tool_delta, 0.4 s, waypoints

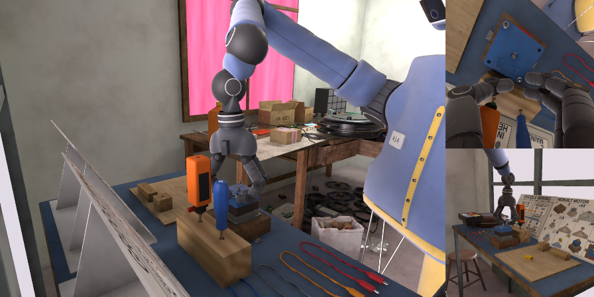R 32 291 618, 7 100 -2, 91 -7 -41, 18, tips 0 -22 158, 15 19 160, -15 18 160. Base. Camera 401, 0 26 97, 100 0 0

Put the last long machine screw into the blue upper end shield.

R500501480500500500501t500501502i500500500m500500500 B500500500
